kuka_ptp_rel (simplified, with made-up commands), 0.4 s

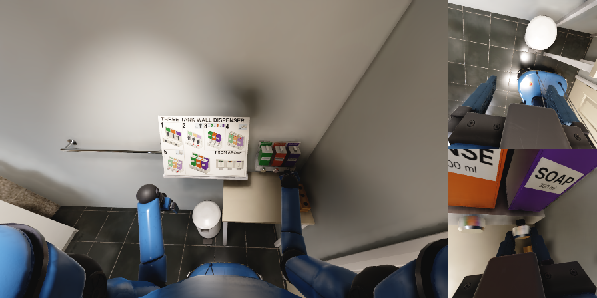R joints 12 7 88 -18 -48 -17, 621 -379 154, 67 -37 -65, 0 -86 50, 32. L joints 17 -8 121 2 -107 -16, 382 300 166, 10 0 -99, 0 -100 0, 94. Torso joints 800. Base. Camera 109 2 926, 68 2 -74, 3 -100 0

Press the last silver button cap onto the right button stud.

R: PTP_REL {A1 -0.30, A2 1.85, A3 -2.42, A4 -0.52, A5 0.84, A6 0.89}
R: GRIP(0.0)
L: PTP_REL {A1 0.02, A2 -0.08, A3 0.12, A4 0.01, A5 -0.01, A6 -0.02}
